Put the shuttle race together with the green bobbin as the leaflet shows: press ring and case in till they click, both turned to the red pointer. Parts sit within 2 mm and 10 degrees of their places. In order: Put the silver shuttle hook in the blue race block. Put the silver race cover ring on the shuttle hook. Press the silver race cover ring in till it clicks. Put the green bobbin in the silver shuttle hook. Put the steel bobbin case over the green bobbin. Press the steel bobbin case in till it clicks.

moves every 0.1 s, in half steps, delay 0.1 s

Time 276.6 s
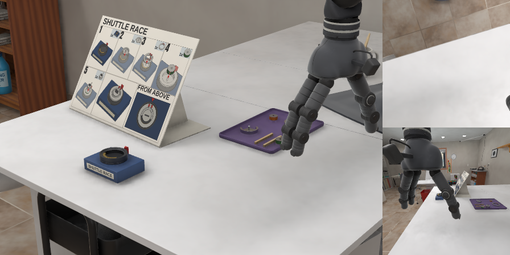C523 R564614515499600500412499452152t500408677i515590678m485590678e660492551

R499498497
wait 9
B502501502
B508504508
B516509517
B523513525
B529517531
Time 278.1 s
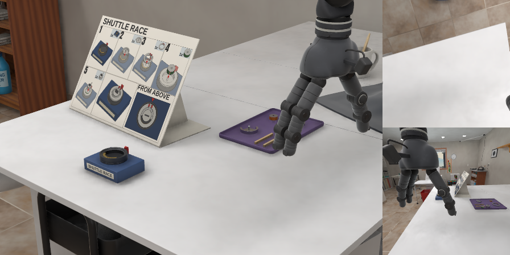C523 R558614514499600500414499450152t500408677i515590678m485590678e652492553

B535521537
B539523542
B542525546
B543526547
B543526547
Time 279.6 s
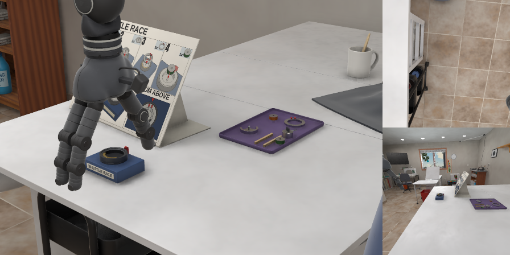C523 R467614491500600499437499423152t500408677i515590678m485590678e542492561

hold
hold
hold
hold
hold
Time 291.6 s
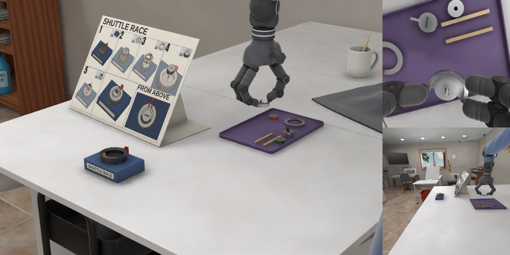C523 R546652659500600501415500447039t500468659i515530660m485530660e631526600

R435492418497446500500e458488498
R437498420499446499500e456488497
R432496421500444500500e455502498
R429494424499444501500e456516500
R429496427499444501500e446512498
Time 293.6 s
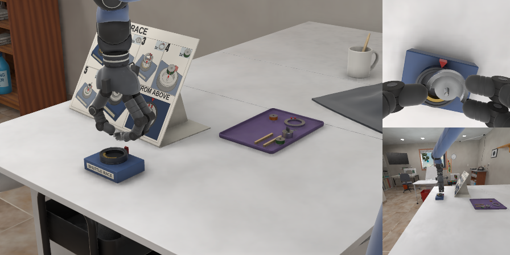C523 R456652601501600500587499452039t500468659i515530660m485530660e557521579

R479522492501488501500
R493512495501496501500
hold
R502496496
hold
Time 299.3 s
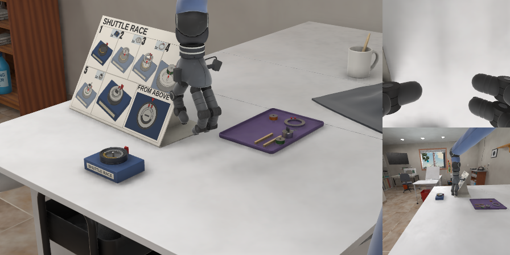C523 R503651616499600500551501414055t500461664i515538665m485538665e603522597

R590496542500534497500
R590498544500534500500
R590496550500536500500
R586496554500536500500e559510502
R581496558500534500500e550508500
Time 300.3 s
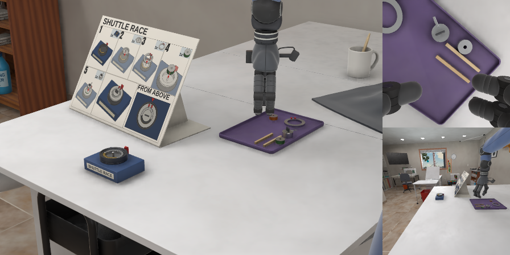C523 R550651648500600500487500401055t500461664i515538665m485538665e640526600

R569498572501534499500e508512500
R567502569501532499500e506510500
R556522557501526499500e499520501
R544542541501520499500e487530504
R522544521501512499500
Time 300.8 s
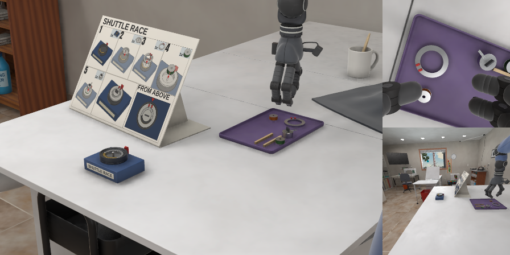C523 R568654667500600499458499409055t500461664i515538665m485538665e645529599

R507536505
R500520497503500500500
R500500497
hold
hold
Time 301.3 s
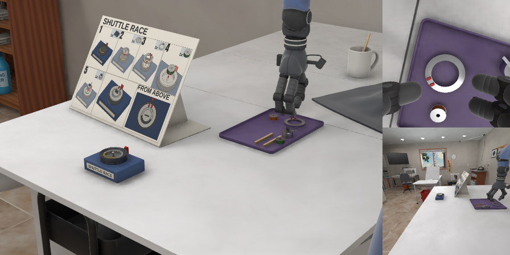C523 R571662671500600500453500412055t500461664i515538665m485538665e644533600

hold
hold
R499496496
hold
hold
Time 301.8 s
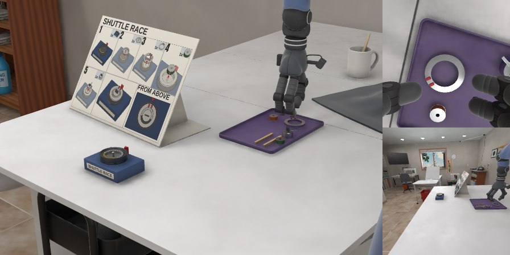C523 R571662671500600500453500412055t500461664i515538665m485538665e644533600

hold
R506510497
R512522495
R512528495
R507524496
R503522497
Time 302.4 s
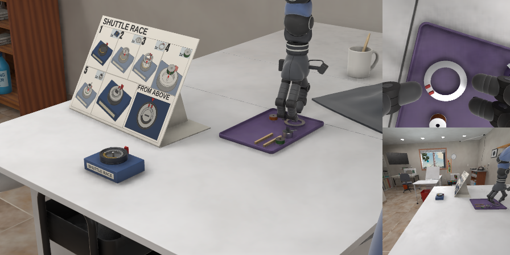C523 R573666670500600500453500412055t500461664i515538665m485538665e645535600

R502518496t500502497i500495495m500496495
R502512496t500505495m500495495
Rt500504495i500495496
R500498497i500496498m500496498
Rt500498503i500501500m500501500
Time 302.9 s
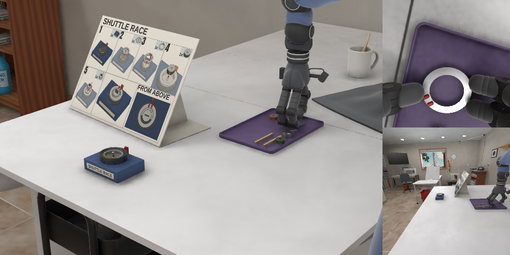C523 R573671670500600500453500412047t500464660i515534661m485534661e644538600

Rt500499504i500499500m500499500
Rt500501504
R500492497t500503499i500497499m500497499
R500486497t500503497i500496499
R500480497
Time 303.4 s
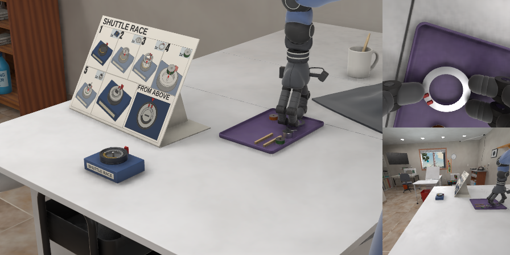C523 R573671670500600501453501412047t500464662i515533661m485533661e644538600

R500476494
R500482494t500504498m500497499
R502490496
hold
hold
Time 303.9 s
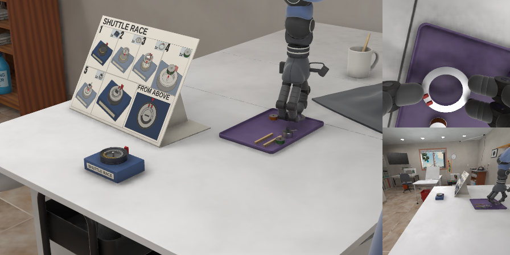C523 R573667670500600500453500412047t500463660i515533661m485533661e645536600

R500478497
R497454494500502500500
R484432485500504500500e492472500
R466424475500506500500
R439438464500510500500
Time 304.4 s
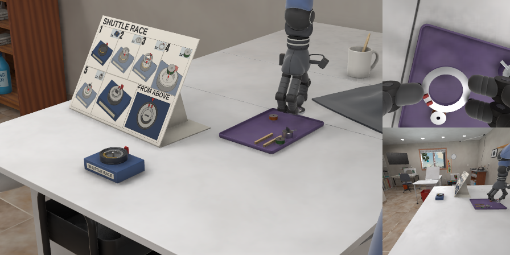C523 R572660669500600500452500412047t500463660i515533661m485533661e647532599

R421464450499514499500
R410484444499516499500
R412494446499516499500
R411496446500516500500e436504505
R410496444500516500500e435502503
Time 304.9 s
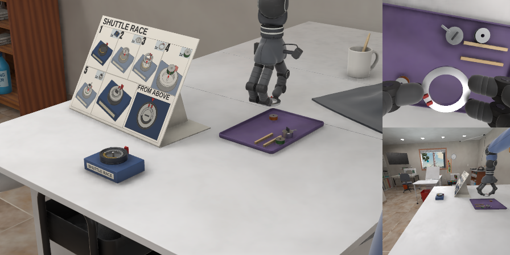C523 R551651657500600500441500419047t500463660i515533661m485533661e637530600

R409494443500516500500e431508502
R412498443500516500500e428510499
R411496446500516500500
R410494444499516501500
R410494444499516501500
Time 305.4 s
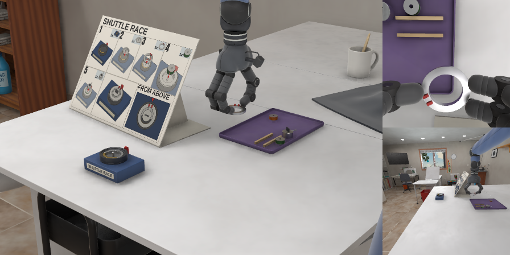C523 R526651643500600500429501429047t500463660i515533661m485533661e620530600

R413498444500514500500e424508491
R410496444501514501500e417488487
R410496444501516501500e410486482
R410494444500516500500
R413496444500516500500
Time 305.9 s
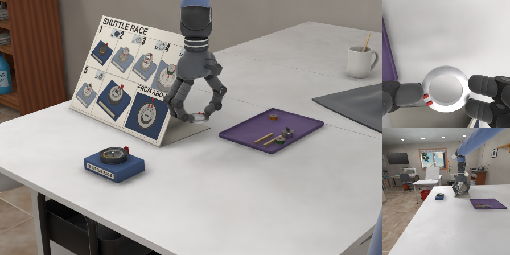C523 R501651628500600500420500441047t500463660i515533661m485533661e599528597

R411496446501516501500
R411496446501516501500
R411498446500516500500e406500467
R412496443500516500500e404488461
R409494443501516501500e407500458
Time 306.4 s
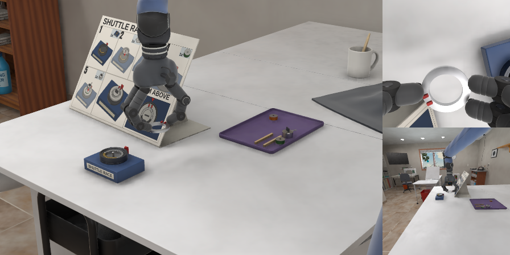C523 R477651614500600500411500454047t500463660i515533661m485533661e577530590

R414498446501516501500e417520460
R427502453501514501500e426524462
R441512462501510501500e435526465
R463520475499506501500e453528470
R481522485
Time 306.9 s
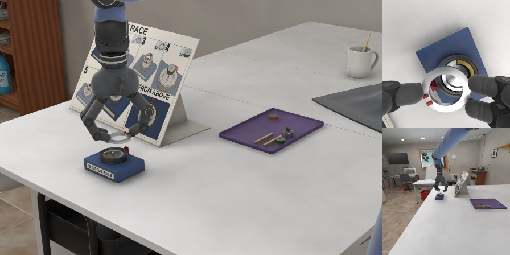C523 R455653601500600500406500466047t500463660i515533661m485533661e557532580

R496518493501502501500
hold
R502496496
hold
hold
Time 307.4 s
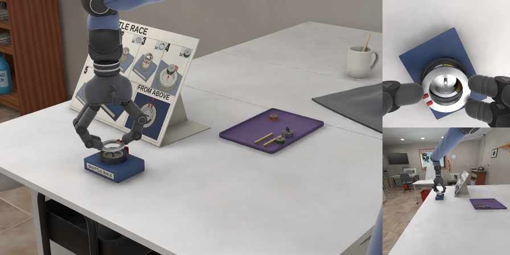C523 R452656600500600500405500468047t500463660i515533661m485533661e554534579

hold
hold
R503498497
Rt500503499i500496498m500496498
hold
hold
